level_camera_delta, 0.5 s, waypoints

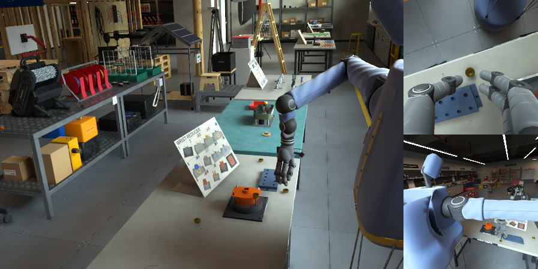R 358 799 1571, -1 100 -1, -63 -1 -78, 32, tips 0 -28 176, 15 27 178, -15 26 178. Base. Camera 871, -2 33 94, 100 5 0

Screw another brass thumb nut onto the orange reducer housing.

R502550502501490499499t500500500i500500500m500500500 B500500500
